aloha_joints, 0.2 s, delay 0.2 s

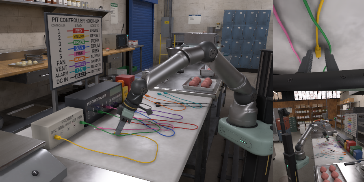R joints -3 45 -4 74 -11 39 30, 757 -28 19, 39 -16 -91, 38 93 0, 26. Torso joints 431. Camera 1083 930 478, -38 -89 -26, -92 39 1
[-0.050, 0.791, -0.065, 1.285, -0.189, 0.673, 0.526, 0.24, 0.431]

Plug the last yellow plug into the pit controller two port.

[-0.053, 0.785, -0.066, 1.294, -0.190, 0.669, 0.529, 0.00, 0.431]
